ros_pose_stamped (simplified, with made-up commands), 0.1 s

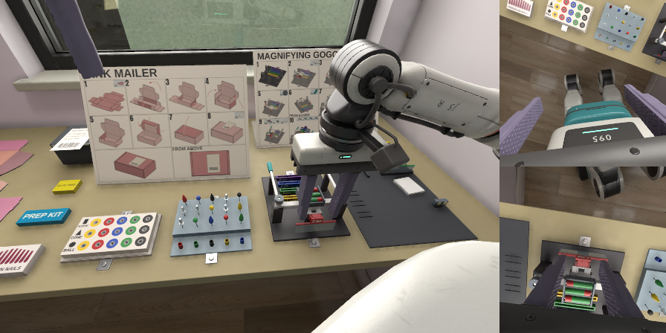R 295 -306 75, 1 0 -100, 47 88 0, 52. L 304 27 386, 0 0 -100, 0 -100 0, 128. Base. Head -33 40. Camera 141 -46 415, 64 -42 -64, -55 -84 0
right_pose: {position: {x: 0.2947, y: -0.3061, z: 0.0745}, orientation: {x: 0.241, y: 0.970, z: -0.001, w: 0.003}}
right_gripper: {position: 0.0517}
left_pose: {position: {x: 0.3037, y: 0.0272, z: 0.3859}, orientation: {x: 1.000, y: 0.000, z: 0.000, w: 0.001}}
left_gripper: {position: 0.1280}
base: {forward: 0.0000, left: 0.0000, turn_left: 0.000}
head: {pan: -0.580, tilt: 0.699}

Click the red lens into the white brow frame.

right_pose: {position: {x: 0.2981, y: -0.3069, z: 0.0753}, orientation: {x: 0.241, y: 0.971, z: -0.004, w: 0.003}}
right_gripper: {position: 0.0209}
left_pose: {position: {x: 0.3038, y: 0.0271, z: 0.3859}, orientation: {x: 1.000, y: 0.000, z: 0.000, w: 0.001}}
head: {pan: -0.579, tilt: 0.698}
